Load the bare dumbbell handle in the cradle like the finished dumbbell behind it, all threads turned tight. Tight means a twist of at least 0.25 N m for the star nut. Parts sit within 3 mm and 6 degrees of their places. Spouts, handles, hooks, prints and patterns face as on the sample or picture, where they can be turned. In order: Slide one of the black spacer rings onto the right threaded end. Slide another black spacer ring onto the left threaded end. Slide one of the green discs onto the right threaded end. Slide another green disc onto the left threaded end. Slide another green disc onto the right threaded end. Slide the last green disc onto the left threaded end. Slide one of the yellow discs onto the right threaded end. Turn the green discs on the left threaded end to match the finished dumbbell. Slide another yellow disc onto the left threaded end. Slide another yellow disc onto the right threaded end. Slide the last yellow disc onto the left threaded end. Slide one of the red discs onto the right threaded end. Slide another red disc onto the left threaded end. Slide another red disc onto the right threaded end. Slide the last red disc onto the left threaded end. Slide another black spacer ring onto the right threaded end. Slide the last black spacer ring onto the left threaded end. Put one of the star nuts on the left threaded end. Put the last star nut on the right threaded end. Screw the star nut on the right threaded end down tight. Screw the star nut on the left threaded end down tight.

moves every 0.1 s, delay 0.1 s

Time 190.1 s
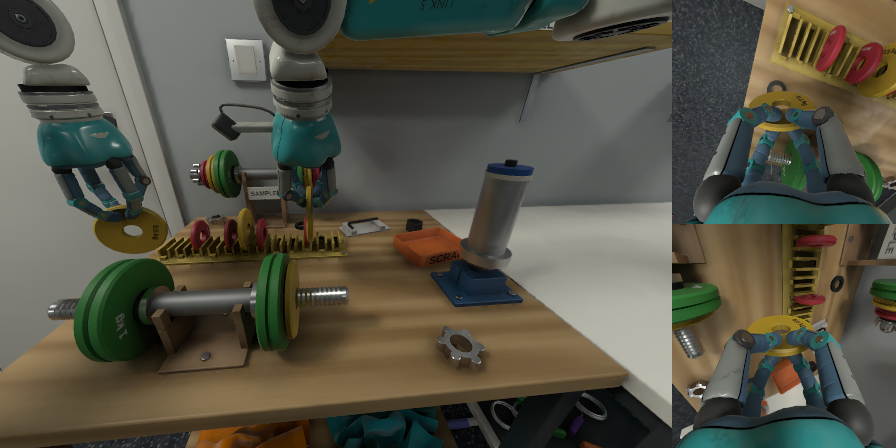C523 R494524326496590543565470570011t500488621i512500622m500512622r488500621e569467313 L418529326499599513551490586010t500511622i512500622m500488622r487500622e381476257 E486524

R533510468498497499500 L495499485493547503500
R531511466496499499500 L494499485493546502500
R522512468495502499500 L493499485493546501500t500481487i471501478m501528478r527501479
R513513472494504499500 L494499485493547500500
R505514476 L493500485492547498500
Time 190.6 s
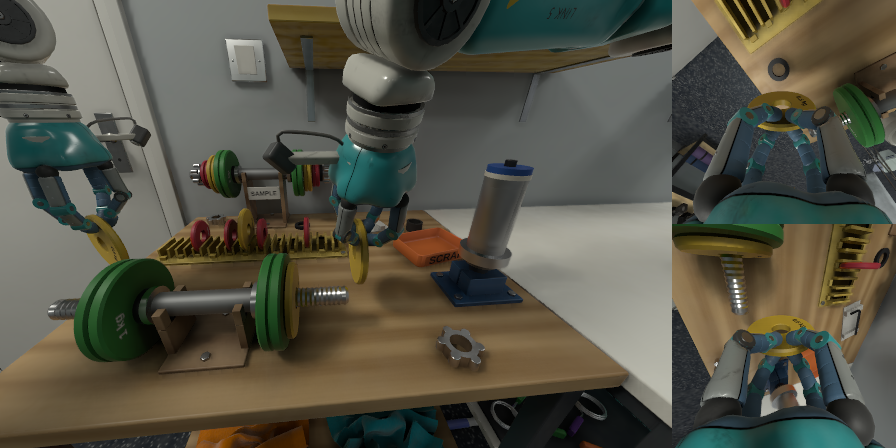C523 R509532309496593537564474572011t500488621i512500622m500512622r488500621e579472312 L415530318500600500599500515010t500511622i512500622m500488622r487500622e379475256 E486524

R500513481498501499500 L493500484491546496500i471501479m501528478r527501480
R498510486 L492501481491545495500
R499506491 L492503478491541494500
R500501495 L496508473490525495500i471501479m501528478r527501480
L501512471490510498500i471501479m501528478r527501480
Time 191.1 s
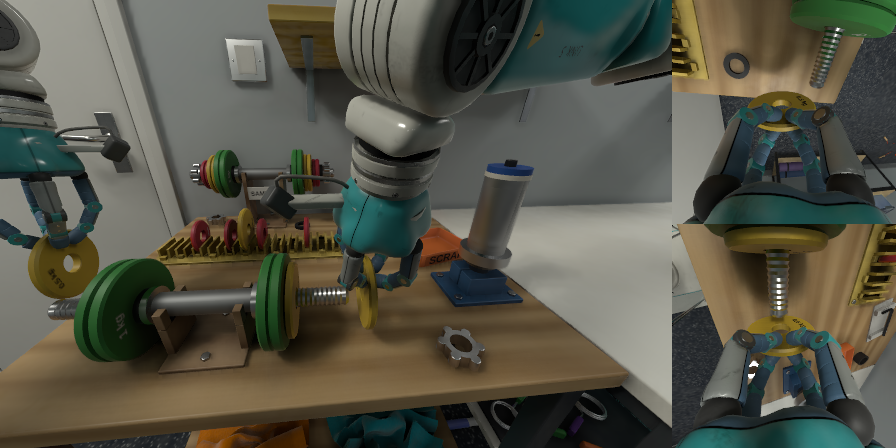C523 R510539301498594534565476572011t500488621i512500622m500512622r488500621e576476312 L411532308502598482579488440010t500511622i512500622m500488622r487500622e377477253 E486524

L505512476494502499500i471501479m501528478r527501480
L507510484i471501479m501528478r527501480
L505504492i471501479m501528478r527501480
Li471501479m501528478r527501480
Li471501479m501528478r527501480
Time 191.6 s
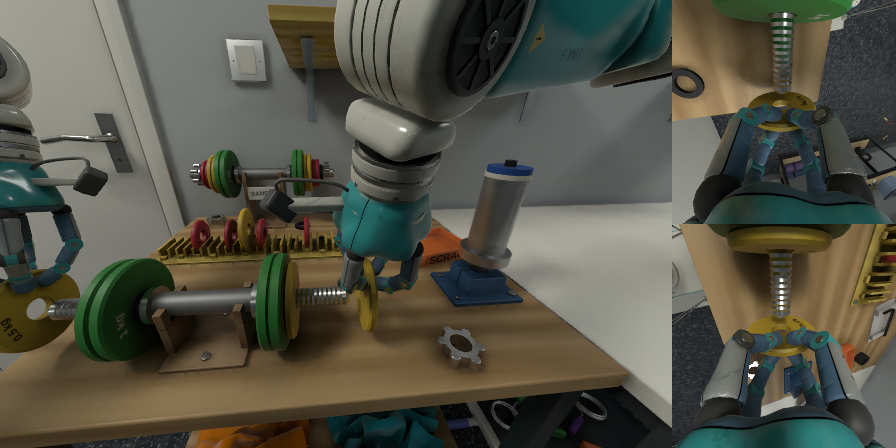C523 R510539301498594534565476572011t500488621i512500622m500512622r488500621e576476312 L413538298502597474577482438010t500511622i512500622m500488622r487500622e375480251 E486524

Li471501479m502528478r527501480
Li471501479m502528478r527501480
Li471501479m502529478r527501480
Li471501479m502529478r527501480
Li471501479m502529478r527501480
Li471501479m502529478r527501480
Li471501479m502529478r527501480
Li471501479m502529478r527501480
Ri471500478m501472478r527500481 Lt501481488i471501479m502529478r527501480
R500498499 L500499499i471502479m502529478r527502480
R500499499 Li471502479m502529478r527502480
Li471502479m502529478r527502480
L501498499i471502479m502529478r527502480
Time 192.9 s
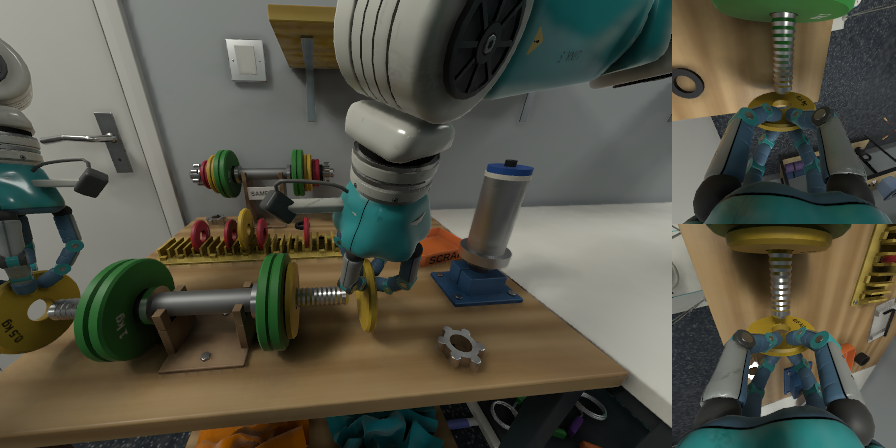C523 R509539302498594534565476572011t500488621i512500622m500512622r488500621e576477312 L413539299502597474577482438011t500511622i512500622m500488622r487500622e375480251 E486524

Li471502479m502529478r527502480
Li471502479m502529478r527502480
L501497499500501500500i471502479m502529478r527502480
L503497499i471502479m502529478r527502480
L505497499500500501500i471502479m502529478r527502480
L506497499i471502479m502529478r527502480
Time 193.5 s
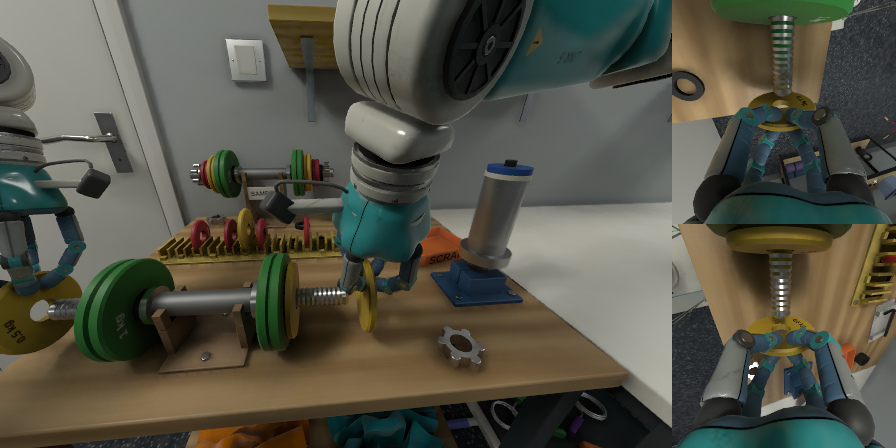C523 R509539302498594534565476572011t500488621i512500622m500512622r488500621e576477312 L414539299502597474576482438011t500511622i512500622m500488622r487500622e375480251 E486524

L506497499i471502479m502529477r527502480
L506497499500501501500i471502479m502529477r527502480
L506497499i471502479m502529477r527502480
L506497499i471502479m502529477r527502480
L506497499i471502479m502529477r527502480
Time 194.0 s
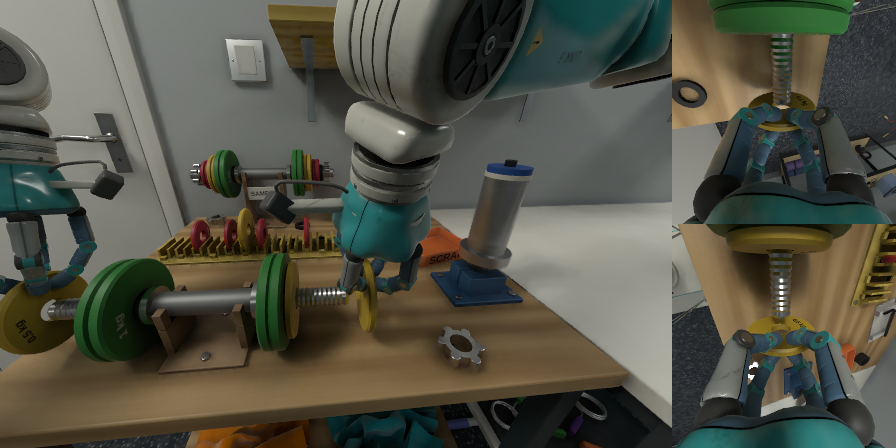C523 R509539302498594534565476572011t500488621i512500622m500512622r488500621e576477312 L417539299500597474576483437011t500511622i512500622m500488622r487500622e377480253 E486524

L506497500t501481488i471502479m502529477r527502480
L506497500t501481488i471502479m502529477r527502480
L505497499i471502479m502529477r527502480
L505497499i471502479m502529477r527502480
L505497499i471502479m502529477r527502480
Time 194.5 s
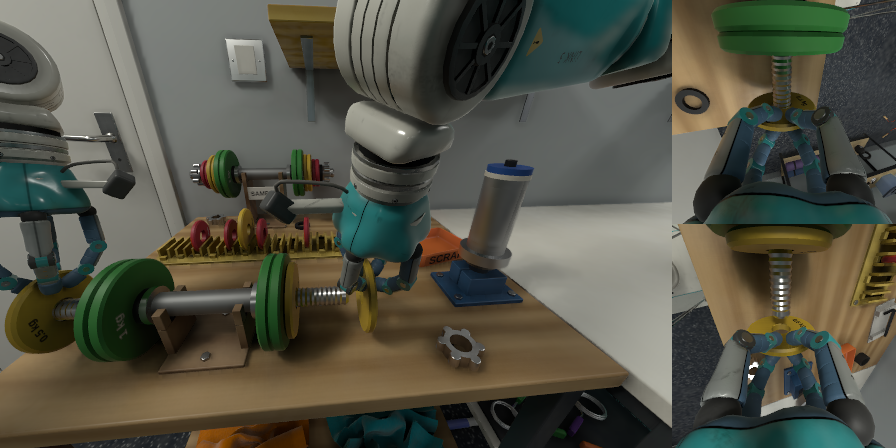C523 R509539302498594534565476572011t500488621i512500622m500512622r488500621e576477312 L420539299500597474576483437011t500511622i512500622m500488622r487500622e378481254 E486524

L505497499t501481487i471502478m502529477r527502480
Lt501481487i471502478m502529477r527502480
Lt501481487i471502478m502529477r527502480
Lt501481488i471502479m502529477r527502480
Lt501481488i471502479m502529477r527502480
L502498500t501481487i471502478m503529477r527502480
L506498500t501481487i471502478m503529477r527502480
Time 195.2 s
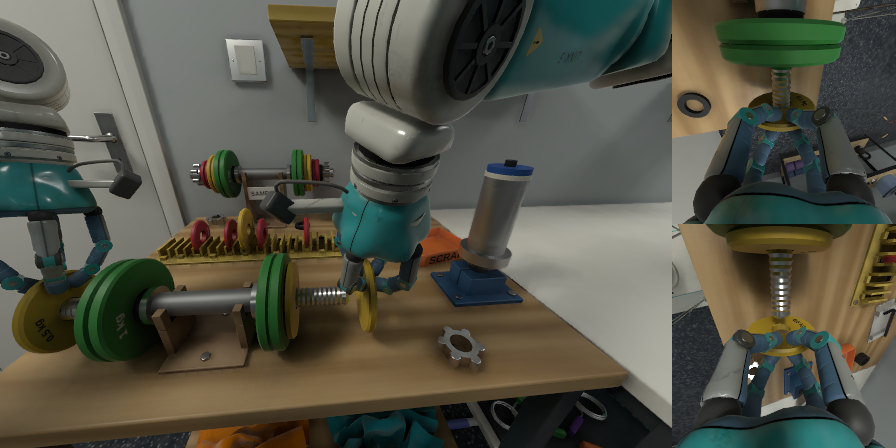C523 R509539302498594534565476572011t500488621i512500622m500512622r488500621e576477312 L422539299500597474576483437011t500511622i512500622m500488622r487500622e379481255 E486524

L510497500t501481487i471502478m503529477r527502480
L513497500t501481487i471502478m503529477r527502480
L513497500t501481487i471502478m503529477r527502480
L512497499t501481487i471502478m503529477r527502480
Rt500517489m501472478 L508497499t501481487i471502478m503529477r527502480
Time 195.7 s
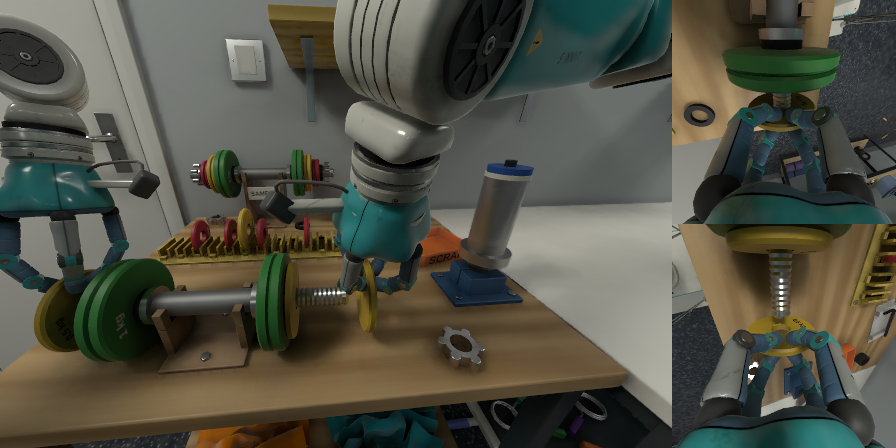C523 R509539302498594534565476572011t500488621i512500622m500512622r488500621e576477312 L427539299500597474576483437010t500511622i512500622m500488622r487500622e382481258 E486524

Lt501481487i471502478m503529476r527502480
Lt501481487i471502478m503529476r527502480
Lt501481487i471502478m503529476r527502480
Lt501481488i471502478m503529477r527502480
L500499499t500490495i484501491m502516490r515501492
L501499499t500500499i499500500m500501500r501500500
L502498499t500501500i501500500m500499500r499500500
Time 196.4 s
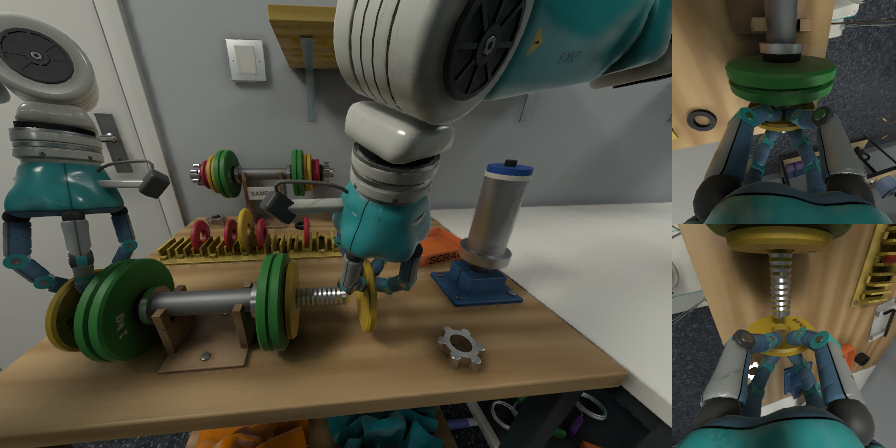C523 R509539302498594534565476572011t500488621i512500622m500512622r488500621e576477312 L429539300500597474576483437011t500512622i512500622m500487622r487500622e382482258 E486524

Lt500502500i503500500m500497500r497500500
Lt500503499i503500499m500497499r497500499
Lt500508500i509500500m500492500r492500500
L500495500t500519500i520500500m500481500r481500500
Rm501472478r526500481 L499488502t500517501i523500500m500483501r483500501
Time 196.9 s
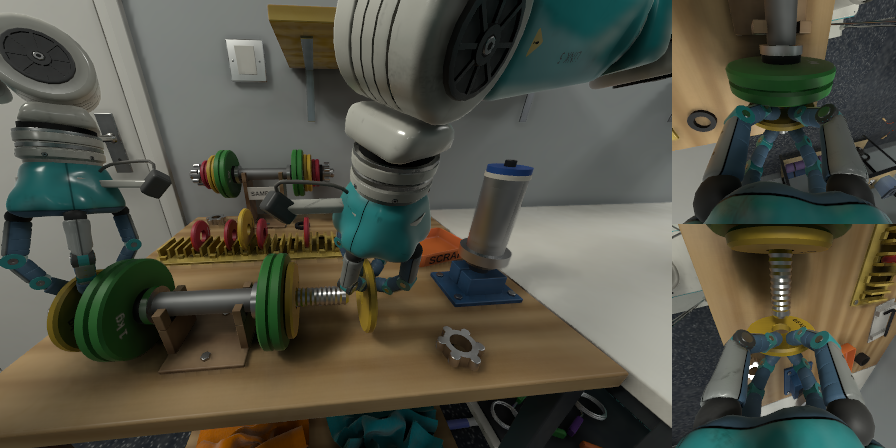C523 R509539302498594534565476572011t500488621i512500622m500512622r488500621e576477312 L429539300500597474576483437024t500519622i517500622m500481622r481500622e383481258 E486524

Rm501472478 L497484502502499496500t500511501i522500500m500488501r489500501
Rm501472478 L493486500505498489500m500496500
Rm501472478 L486493496509498482500i501500500m500499500
Rm501472478 L482500492512497475500i495500501
Rm501472478 L481504491513497471500i493500501
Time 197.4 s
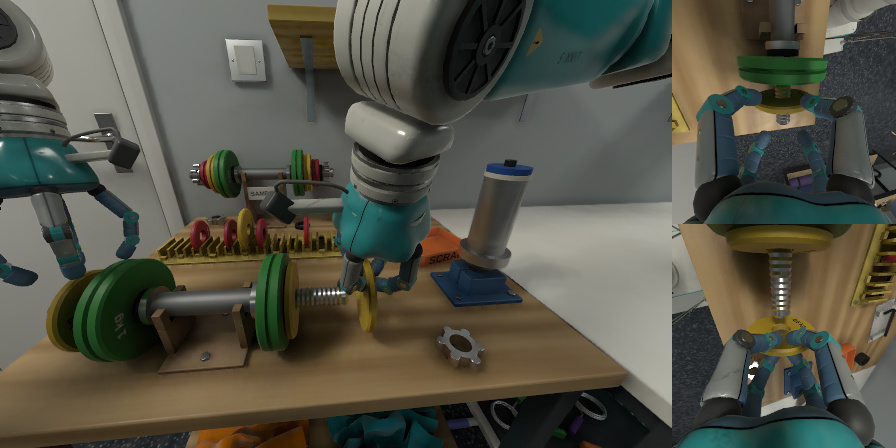C523 R509539302498594534565476572011t500488621i512500622m500512622r488500621e576477312 L425534300521597484573474437052t500533623i539500622m500468623r468500623e371482246 E486524

Rm501472478 L481506491513497471500
Rm501472478 L484513493511497477500
Rm501472478 L491525496507497486500
Rm501472478 L499531498504499493500
Rm501472478 L505530499
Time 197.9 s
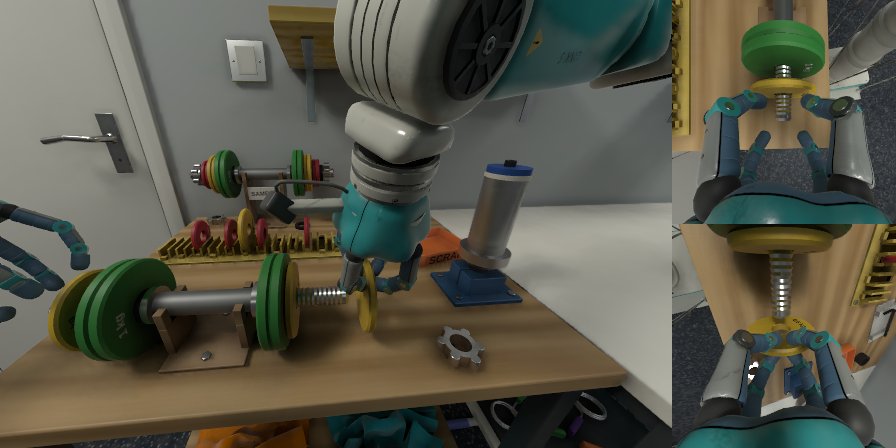C523 R509539302498594534565476572011t500488621i512500622m500512622r488500621e576477312 L418543297558581504563458434052t500533623i533500623m500468623r468500623e363493227 E486524

Rm501472478 L511521500500500500500
Rm501471478 L518509500
Rm501471478 L520501500
Rm501471478 L519498500
Rm501471478 L513498500
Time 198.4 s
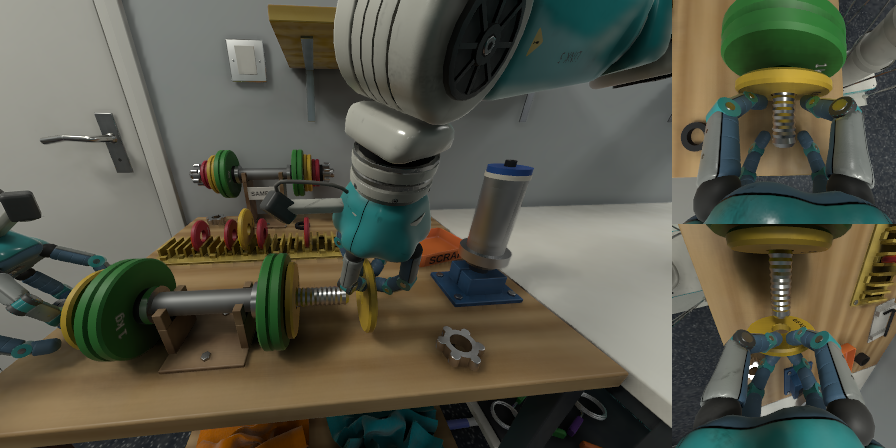C523 R509539302498594534565476572011t500488621i512500622m500512622r488500621e576477312 L425550298559581504562458434051t500532623i532500623m500468623r468500623e366497230 E486524

Rm501471478 L507498500i501500500
Rm501471478 Lt500502500
Rm502471478
Rm502471478
Rm502471478r526500482 L499495499t500497501i496500501m500505500r505500500
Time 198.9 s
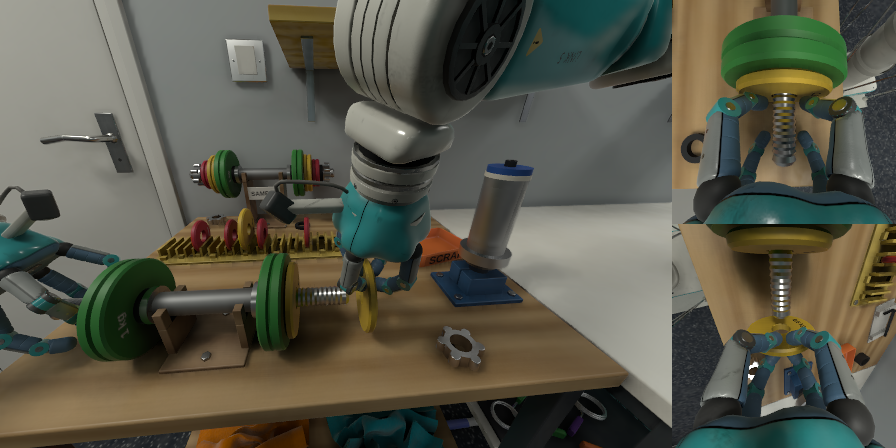C523 R509539302498594534565476572011t500488621i512500622m500512622r488500621e576477312 L428550298558581504563458434050t500531623i531500623m500468623r468500623e366498231 E486524

Rm502471478 L494489498
Rm502471478 L491475499t500496500r505500500
Rm502471478 L493459501500500501500t500498499i498500499r502500499
Rm502471478 L502456510502499505500t500489496i485500494m500514495r515500494
Rm502471478 L514468525504498511500t500498500i498500500m500502500r502500500
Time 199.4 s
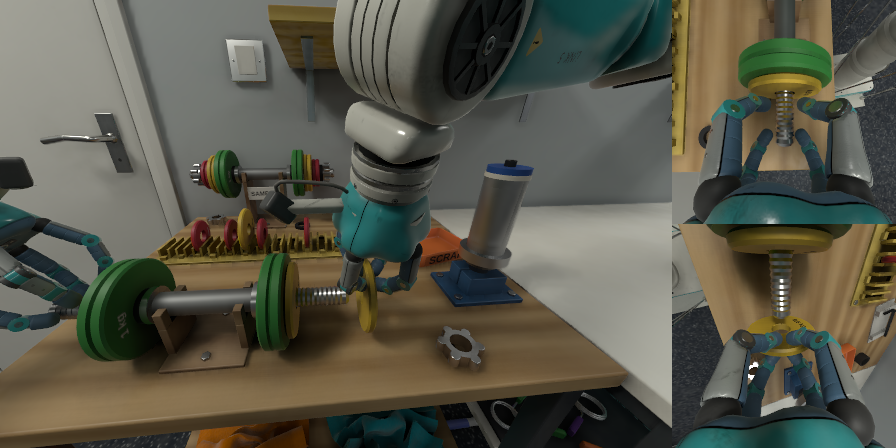C523 R509539302498594534565476572011t500488621i512500622m500512622r488500621e576477312 L425538299557582505563460434041t500527623i527500623m500472623r473500623e365490232 E486524

Rm502471478 L524481538503496515500t500494498i490500497m500509497r509500497
Rm502471478 L529488546502491517500t500504502i505500502m500495502r495500502
Rm502471478 L529492544498480515500r496500502
Rm502471478 L523494534494466510500i506500502m500495502
Rm502471478 L517496525492458504500
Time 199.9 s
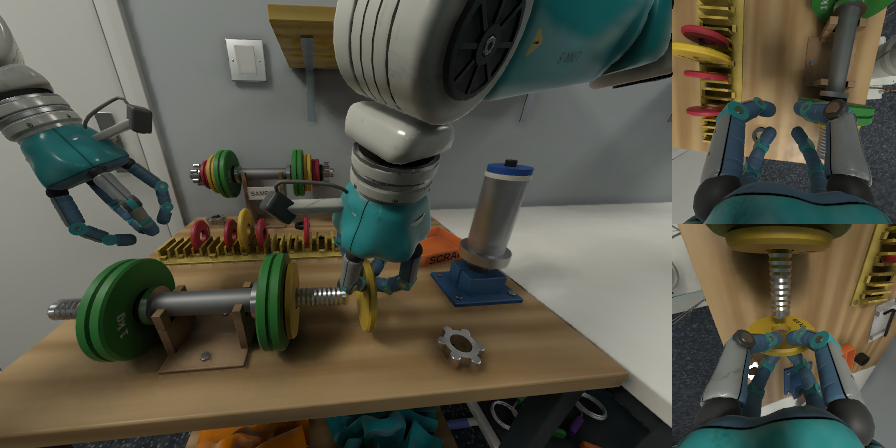C523 R509539302498594534565476572011t500488621i512500622m500512622r488500621e576477312 L438530321531594514585479451036t500525623i523500622m500476622r476500622e380483256 E486524

Rm502471478 L514496521491454501500
Rm502471478 L513497518492453499500
Rm502471478 L512496517493453498500
Rm502471478 L511496516494453497500
Rm502471478 L510497515496453497500
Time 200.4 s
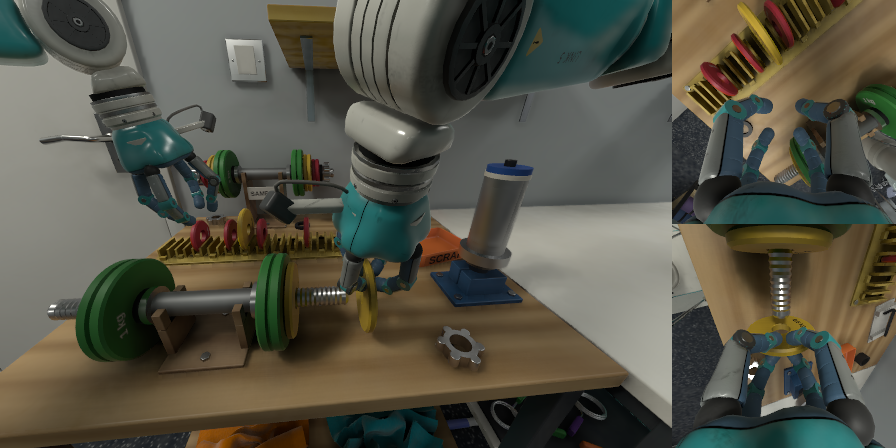C523 R509539302498594534565476572011t500488621i512500622m500512622r488500621e576477312 L445529332516597519590478537038t500526623i525500623m500475623r475500623e393480266 E486524

Rt501517490m502471478 L510497514497452496500
Rm502471478 L510497514497452495500
Rm502471478 L509498514498453495500
Rm502471477 L509499514499453494500
Rm502471477 L508499513500453493500
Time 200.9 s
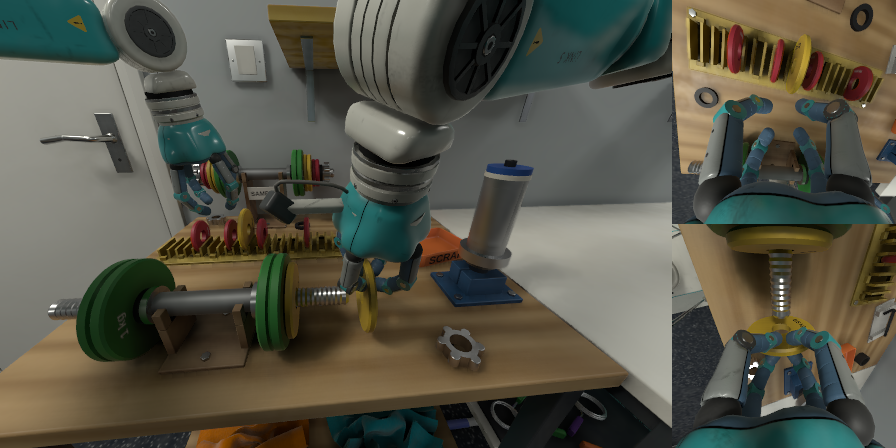C523 R509539302498594534565476572011t500488622i512500622m500512622r488500621e576477312 L449528341505597523525477594038t500526623i525500623m500475623r475500623e404480272 E486524

Rm502471477 L506501512501453492500
Rm502471477 L505503512501453492500
Rm502471477 L504505513501454491500
Rm502471477 L503507512502461491500
Rm502471477 L501508510501471493500
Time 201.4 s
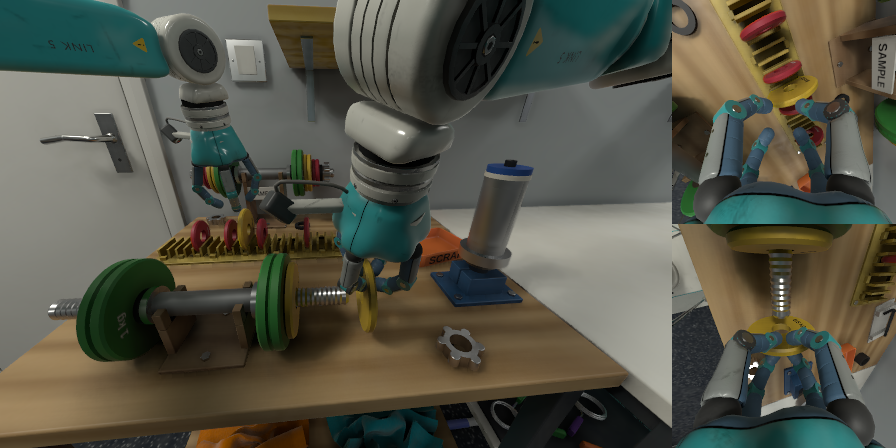C523 R509539302498594534565476572011t500488622i512500622m500512622r488500621e576477312 L452531349498597525441479578038t500526623i525500623m500475623r475500623e413482275 E486524

Rm502471477 L500506506500482496500
Rm502471477 L500502502
Rm502471477
Rm502471477
Rm502471477
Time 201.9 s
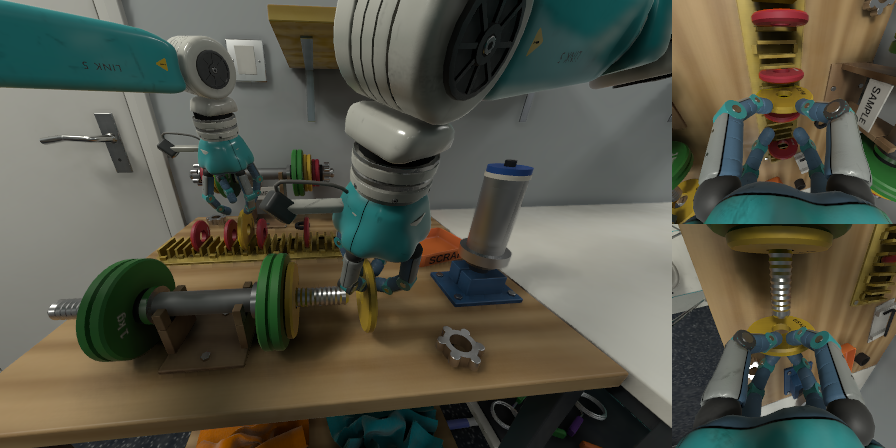C523 R509539302498594534565476572011t500488622i512500622m500512622r488500621e576477312 L452533351498597525424482563038t500526623i525500623m500475623r475500623e416483276 E486524

Rt501517489m502471477
Rm502471477
Rm502471477
Rm502471477
Rm502471477
Rm502471477
Rm502471477 L500499500
R498498498m502471477 L500501501501499500500
R496498498t501517489m502471477 L500503501
R496497499501500499500t501517489m502471477 L499504501
R497497499t501517489m502471477 L499504501500500499500
